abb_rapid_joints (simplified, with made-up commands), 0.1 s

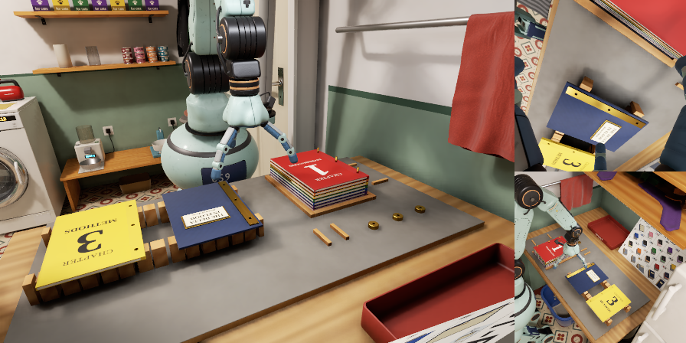R joints 4 4 134 1 35 -4, 304 -20 116, -3 0 -100, 100 0 -3, 142, tips 0 -101 134, 87 50 134, -87 51 134. Torso joints 256. Base. Camera 884 -243 363, -84 36 -40, 41 91 -4
MoveAbsJ [3.5,4.4,133.6,0.6,35.1,-3.9], v10, fine, tool0;
g_MoveTo 142.1;
Set_thumb [0.0,-100.9,133.6];
Set_index [87.3,50.1,134.2];
Set_middle [-87.0,50.6,134.2];
Set_torso [256.5];
Set_base [0.0,0.0,0.0];

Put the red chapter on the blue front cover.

MoveAbsJ [-5.7,3.4,134.8,-0.2,35.0,5.9], v400, fine, tool0;
Set_thumb [0.0,-101.2,133.3];
Set_index [88.2,50.4,133.3];
Set_middle [-87.8,51.2,133.4];
Set_base [0.1,0.0,0.0];
